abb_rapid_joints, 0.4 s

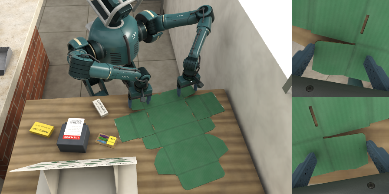R joints 126 19 -124 118 116 -63 98, 349 -76 29, -3 -7 -100, -30 -95 8, 90. L joints 120 38 -123 108 105 -73 44, 439 185 33, 2 7 -100, -29 -95 -7, 89. Torso joints 264. Base. Camera 996 -550 1061, -50 40 -77, 61 79 2
T_ROB_R: MoveAbsJ [126.2,19.1,-124.3,117.9,115.8,-63.0,98.0], vmax, fine, tool0;
T_ROB_R: g_MoveTo 89.5;
T_ROB_L: MoveAbsJ [119.6,38.3,-123.5,108.2,105.3,-73.4,44.0], vmax, fine, tool0;
T_ROB_L: g_MoveTo 88.9;
Set_torso [264.0];
Set_base [0.0,0.0,0.0];

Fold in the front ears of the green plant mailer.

T_ROB_R: MoveAbsJ [127.8,26.6,-120.8,121.1,114.5,-56.6,96.9], vmax, fine, tool0;
T_ROB_R: g_MoveTo 79.0;
T_ROB_L: MoveAbsJ [119.5,43.1,-119.4,106.2,115.4,-72.0,36.6], vmax, fine, tool0;
T_ROB_L: g_MoveTo 78.8;
